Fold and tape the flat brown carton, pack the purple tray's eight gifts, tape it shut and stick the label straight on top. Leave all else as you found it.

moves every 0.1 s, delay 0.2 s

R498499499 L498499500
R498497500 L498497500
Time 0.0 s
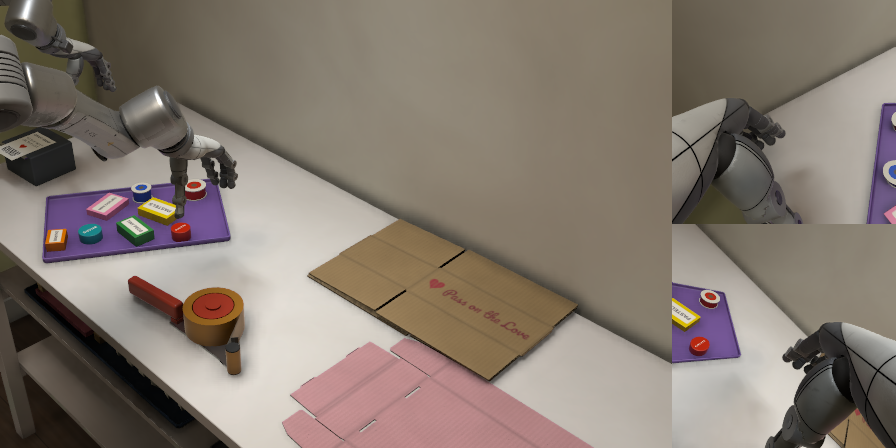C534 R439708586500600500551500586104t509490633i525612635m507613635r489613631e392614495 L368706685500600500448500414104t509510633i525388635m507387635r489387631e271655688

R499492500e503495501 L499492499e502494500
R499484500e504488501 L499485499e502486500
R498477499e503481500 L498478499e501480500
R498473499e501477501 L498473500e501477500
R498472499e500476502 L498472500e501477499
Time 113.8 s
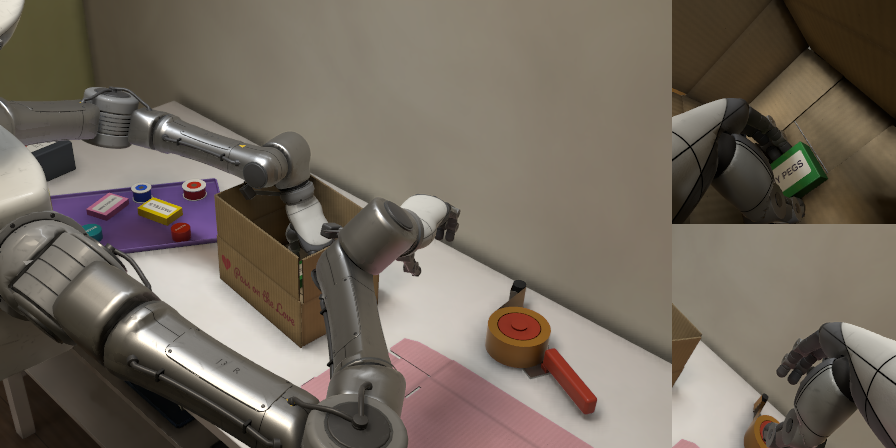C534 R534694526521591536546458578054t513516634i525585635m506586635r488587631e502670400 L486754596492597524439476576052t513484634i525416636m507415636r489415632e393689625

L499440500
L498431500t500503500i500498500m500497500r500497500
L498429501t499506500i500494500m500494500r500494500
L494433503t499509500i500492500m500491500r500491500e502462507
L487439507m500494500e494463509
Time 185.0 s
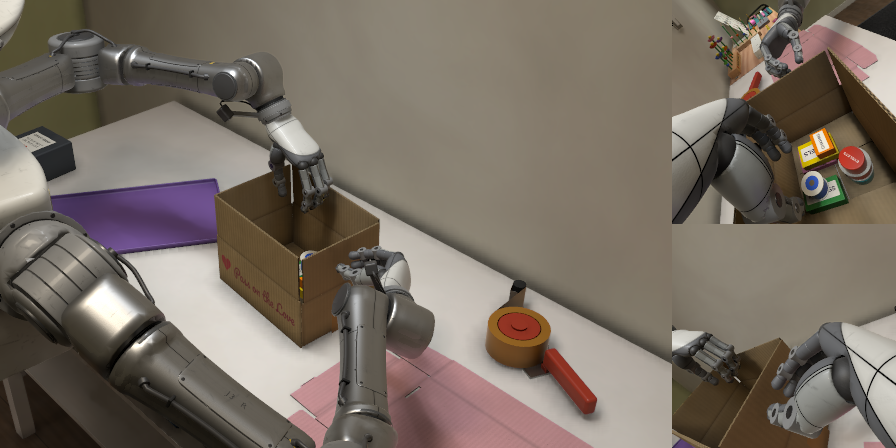C534 R507717548431531565569500573016t516534634i525567635m506567635r488568631e500698411 L485716602499600499425500566052t513483634i525415635m507415636r489414632e382667635

L493485496500500499500t500502500i499498500m500498500r499498499
L489471498497499497500t499505500i499495500m500495500r499494499
L488461503492498494500t499508500i500492500m500492500r500492500
L482464509483497488500t498510500i500490500m500490500r500490500
L476473514474496482500t498511500i500489500m500489500r500490500e450523509
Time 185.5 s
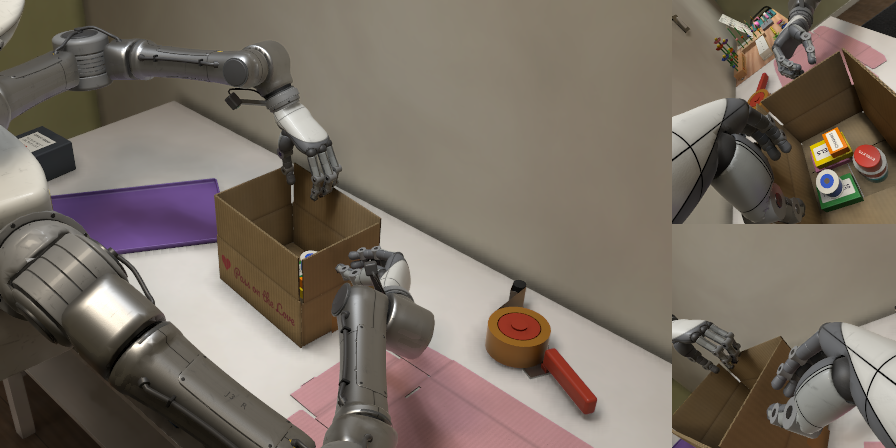C534 R507717548431531565569500573016t516534634i525567635m506567635r488568631e499698411 L485707603502600497424504565058t513486634i525412635m507412636r488411631e378663637

L472480518469495479500t498511500i500489500m500489500r500489500e445534505
L471481518469494479500t498511500i500489500m500489500r500489500e449542499
L472482517469494479500t498511499i500491500m500489499r500489500e456551492
L475484514471495481500t498510498i500490499m500489499r500490499e466551487
L484491509482497488500t499510496i500490497m500489497r500490497
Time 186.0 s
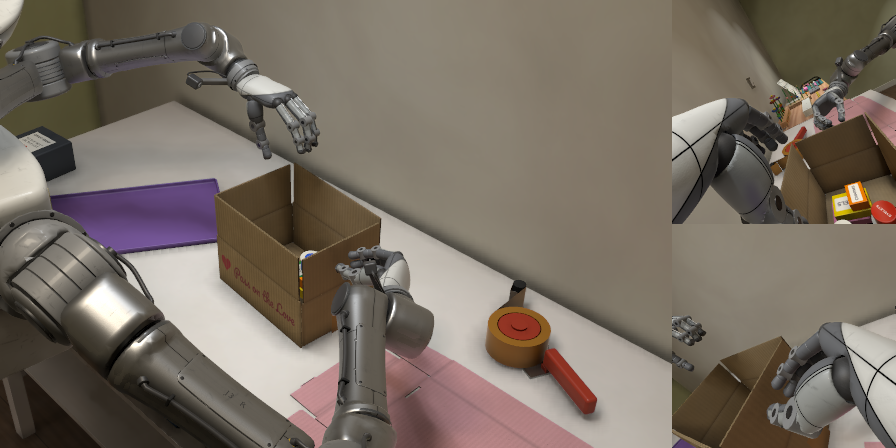C534 R506717548431531565569500573016t516534634i525567635m506567635r488568631e500699411 L473692609539578451432560541096t509505634i525393635m507393636r488392631e351680639

L494497503t499511494i500489494m500489495r500489495
Lt499512494i500491494m500489493r500490494
L500499498499500500500t498512495i500488492m500489493r501491494
L499499499t498512495i500488491m500489492r501492494
Lt499511492i500488490m500489491r500492494
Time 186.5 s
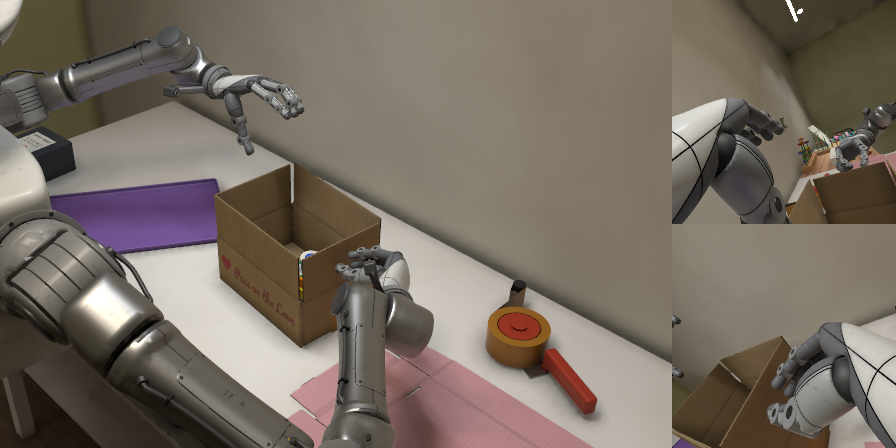C534 R507717548431531565569500573016t516534634i525567635m506567635r488568631e499698411 L469689611548565441438573529104t508520628i525379630m507377629r488377626e346689636

Lt499511491i500488490m500489491r500488491
Lt499511490i500491492m500492492r500492493
R498499500 Lr500492493
Lt500504496
hold
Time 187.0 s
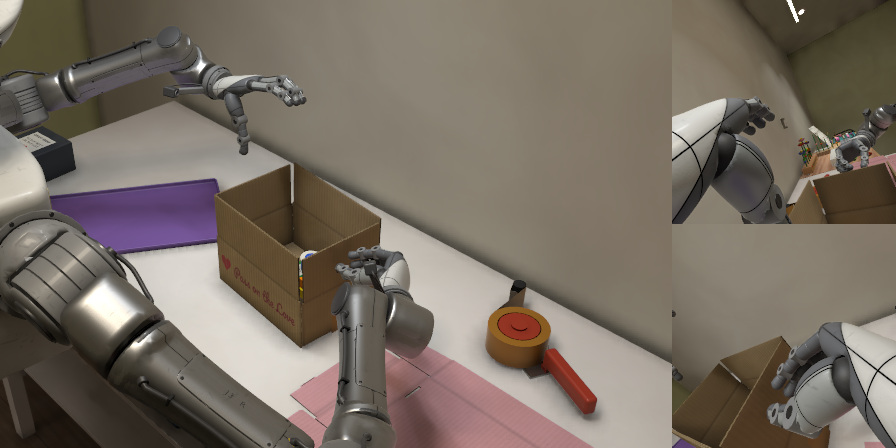C534 R506717548431531565569500573016t516534634i525567635m506567635r488568631e500698411 L469689611548564440438573528104t506537617i525361615m507361616r489363614e346689636

hold
L501520497
L503541495
L504551494e507529489
R498499502 L506547493e508523490
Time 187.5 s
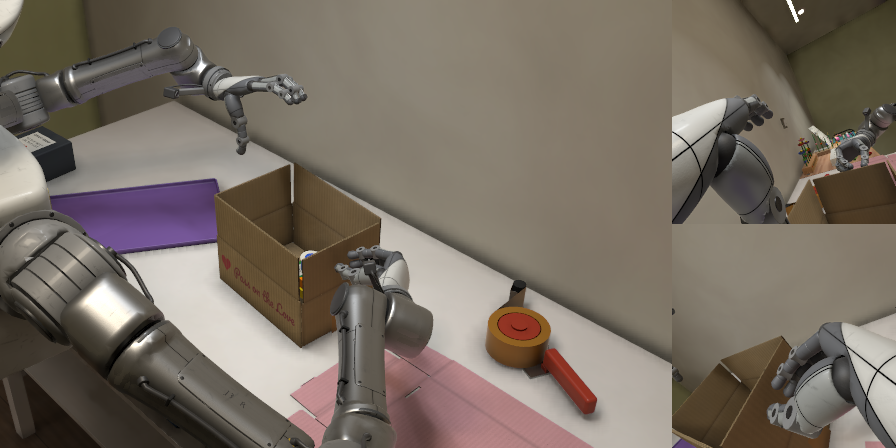C534 R506717548431531565569500573016t516534634i525567635m506567635r488568631e500698411 L470695611548564440438573528104t506538616i525360615m507361615r489360611e347694634

R490498513 L510530486502500502500e512512494
R481497524 L515512479505500504500e516497501
R478499527 L517505477509500507500e518480509
R479501524 L516508478513500510500e520469513
R482505520 L515512478516500513500e523463513
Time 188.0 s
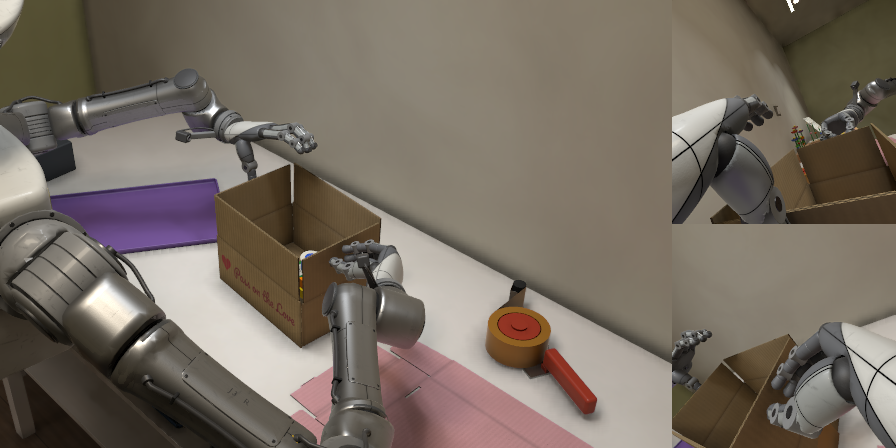C534 R501717556431531565569500573016t516534634i524566635m506567635r488568631e500704418 L476712603544570444434567533104t506538615i525360615m507361615r489360611e353696633

R484509517500500500500i501502501 L515517477518500514500
R486512514 L515520479518500514500t500499501
R487514511 L513523480518499513500
R490516508 L511525483517499513500t500498501
R492516506 L509526486517499512500
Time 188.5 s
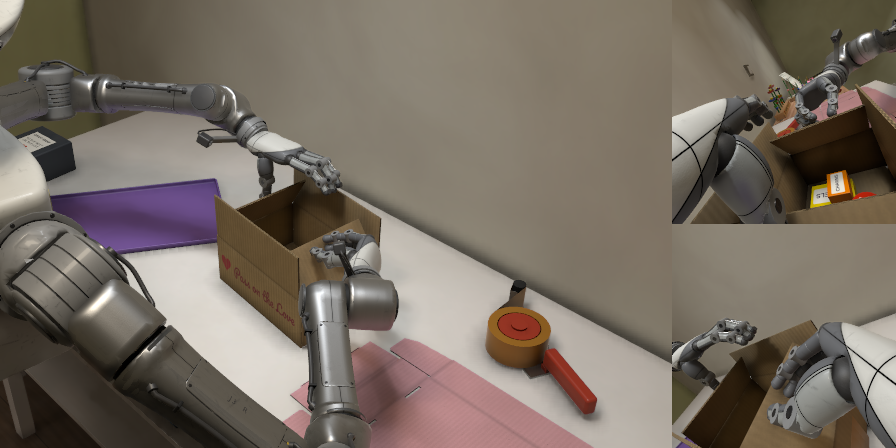C534 R495721564431531565569499573016t516534634i525567636m506566635r489567631e495716426 L483721595525591467422539549104t506540614i525360615m507361615r489360611e367678637

R494514504r500501501 L506527489515499511500
R496511502 L504526491513499510500
R498508500 L502522494511499508500t500497502
R499501498500500499500 L501518496509499506500
R502481488501501491500 L500513498
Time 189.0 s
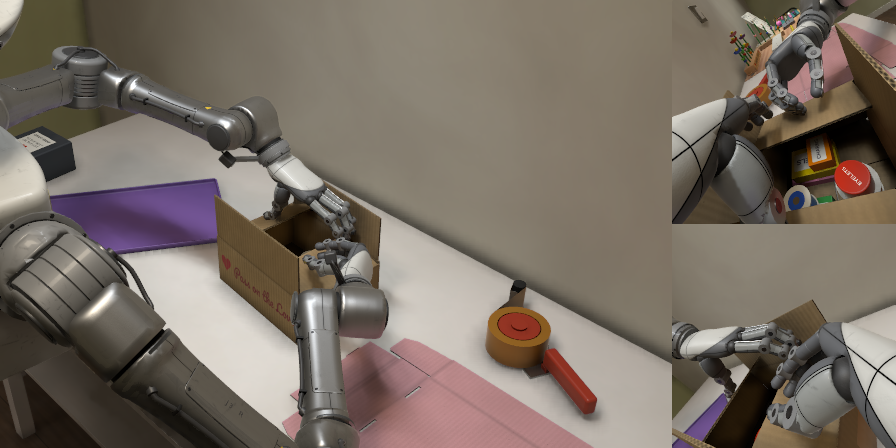C534 R492727566431531565569499573016t516534634i525567636m506567635r489567631e493719428 L486734590504600494417506555104t506540614i525360615m507361615r489360611e382673634

R504460477503502482500 L499508498
R497448476505503477500 Lt500496503i500502501m499500501
R486448482505503476500 L498505499t499492506i500504503m499502502
R470460489505503475500 Lt499488508i500507504m500503502
R456475494505503476500 Lt499488508
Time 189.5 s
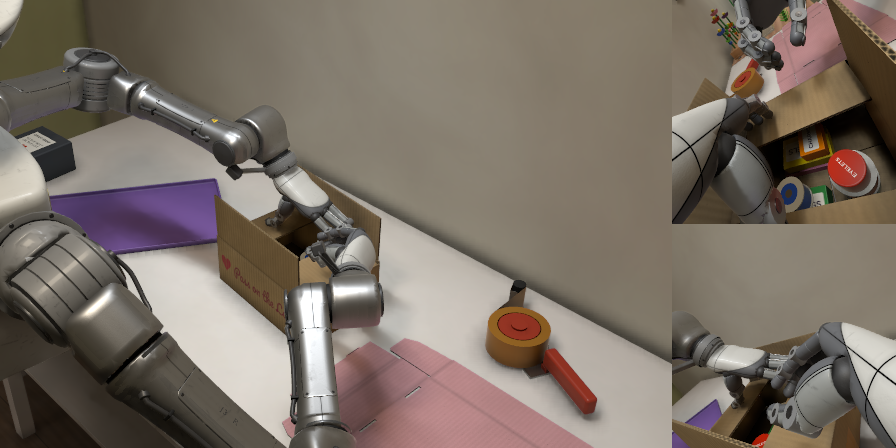C534 R492712559443545569568478570016t516534634i525567636m506567635r489568632e490719421 L487738590501600501417500555104t506539614i525361615m507359614r489360611e384674633

R445489497506503476500 L498504499500499501500t499489508m500504503
R439498499505502476500 Lt499492505i500503502
R440505501505502476500e463530515 Lt499495504i500502501m500503502
R446510504505502478500e472519509 Lt499497503i500500501m500502502
R461524511503501486500e472517506 Lt499498501m500502501
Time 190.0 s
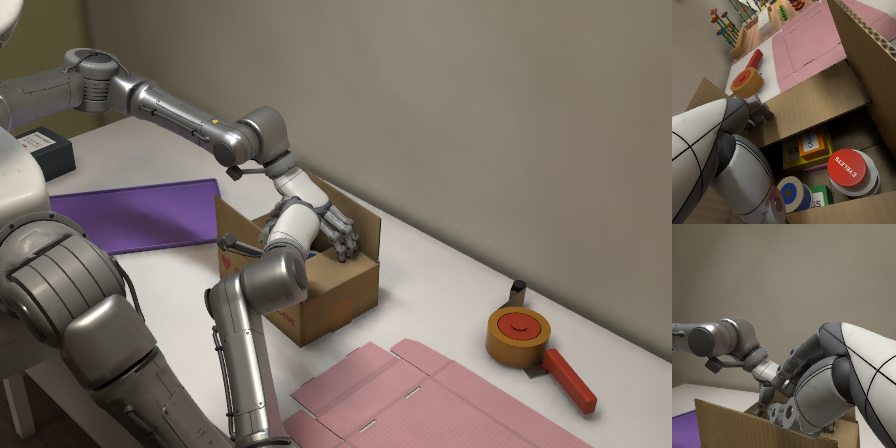C534 R469703556471558576555445563016t516534634i525567636m506567635r489568632e471738429 L487738590500600501417500555104t506537616i525363616m507360615r489360611e384674633

R477536516e470517505 Lt500498501i500499500
R490528513500499499500e481510502 Lt500497502
R498511505e495503500 Lt500498502m500501501
Re502499500 Lt500498501
Lt500499501
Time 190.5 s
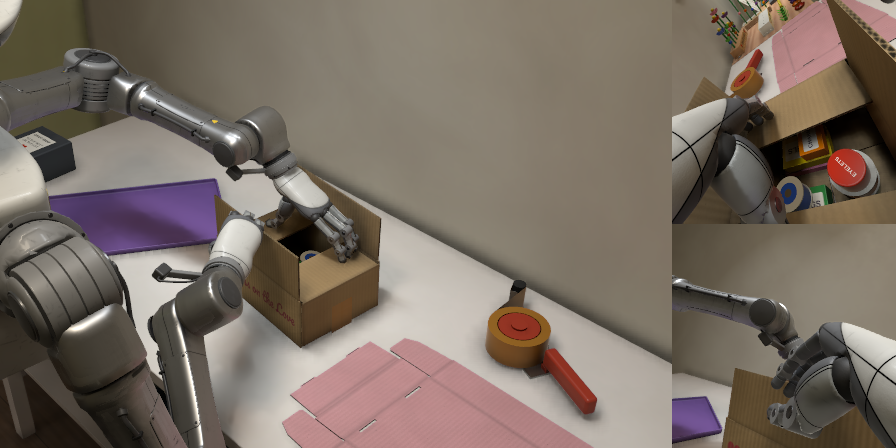C534 R455715562483559579545434560016t516534634i525567636m506567635r489568632e459745431 L487738590500600501417500555104t506538615i525362616m507360614r489360611e385674633

hold
R499499499 Li500500499
R503499502
R511499508500500501500 Lt500497502i500501500
R517499513498500502500 Lt499495504i500502502m500502502
R520500516496500503500 Lt499494505
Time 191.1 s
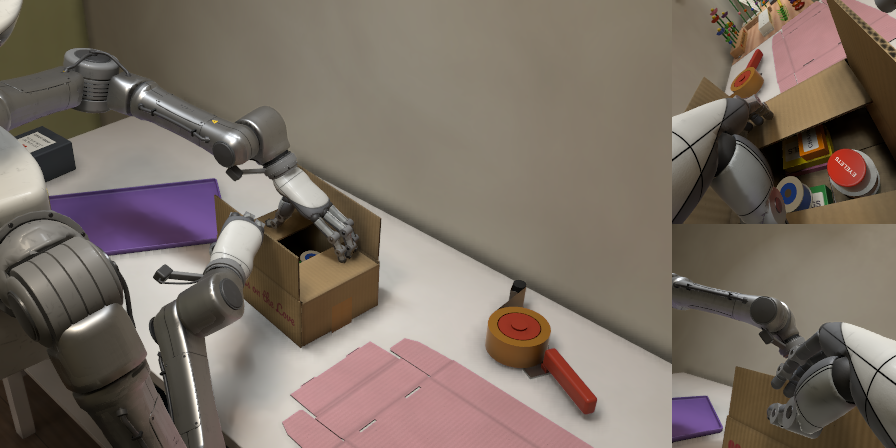C534 R456715563483559579545434560016t516534634i525567636m506567635r489568632e461744432 L487738590500600501417500555104t506539615i525362615m507360614r489360611e384674633

R520502517494500504500 Lt499495504
R520506516493500505500r500501500e531485516 Lt499496503i500501500
R519509515493500505500 Lt499496502m500502501
R517512514493500505500 Lt499497502
R515514512493500505500r499503501 Lt499496503
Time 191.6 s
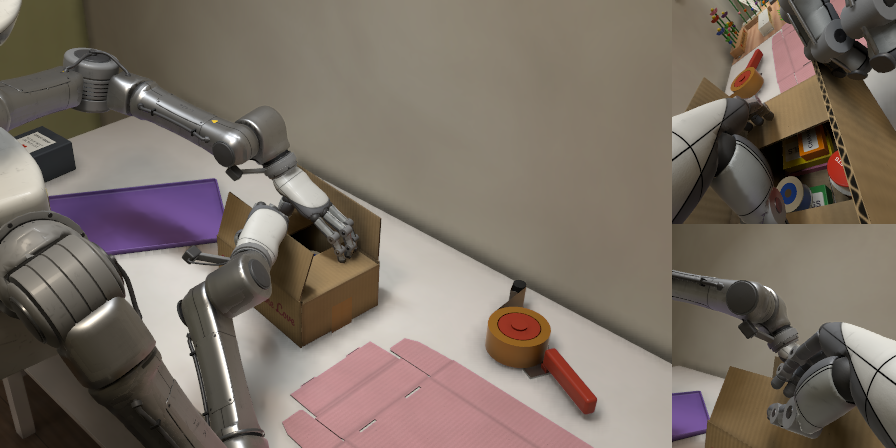C534 R466717571478564573549443565016t516534634i525567636m506567635r489565631e475738440 L487738590500600501417500555104t506538616i525363616m507360615r489360611e384674633

R513516511493500505500 Lt500497502i500500501m500501501
R510517509494500505500r499503501 Lt500498502
R508517507494501505500r499503502 Li500499500
R506517505494501504500 L498490500t500498501
R504517504494500504500r499503502 L498466501498498501500t500499501
